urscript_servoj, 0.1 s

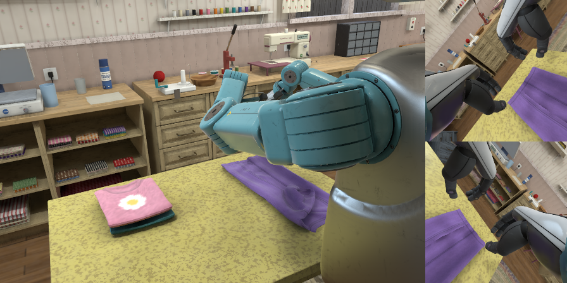R joints 68 6 -36 58 28 -72 12, 685 -99 138, 0 0 -100, 96 28 0, 24, tips 15 27 124, 21 66 126, 4 67 125. L joints 77 1 -55 48 37 -65 23, 686 27 138, 0 0 -100, -96 28 0, 24, tips 14 -28 124, 21 -67 126, 4 -67 125. Torso joints 299. Base. Camera -225 536 547, 83 -40 -38, -45 -89 -5
servoj([1.1848, 0.1005, -0.6261, 1.0159, 0.4878, -1.2591, 0.2060]) # right
rq_move(191) # right
set_thumb([0.015, 0.027, 0.124]) # right
set_index([0.021, 0.066, 0.126]) # right
set_middle([0.004, 0.067, 0.125]) # right
servoj([1.3441, 0.0140, -0.9636, 0.8355, 0.6512, -1.1286, 0.4099]) # left
rq_move(191) # left
set_thumb([0.014, -0.028, 0.124]) # left
set_index([0.021, -0.067, 0.126]) # left
set_middle([0.004, -0.067, 0.125]) # left
set_torso([0.299])
set_base([0.000, 0.000, 0.0000])

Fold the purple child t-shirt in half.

servoj([1.1810, 0.0998, -0.6260, 1.0133, 0.4857, -1.2535, 0.2052]) # right
set_thumb([0.016, 0.028, 0.124]) # right
set_index([0.021, 0.067, 0.126]) # right
servoj([1.3402, 0.0126, -0.9635, 0.8321, 0.6483, -1.1234, 0.4093]) # left
set_thumb([0.015, -0.028, 0.124]) # left
set_index([0.022, -0.067, 0.126]) # left
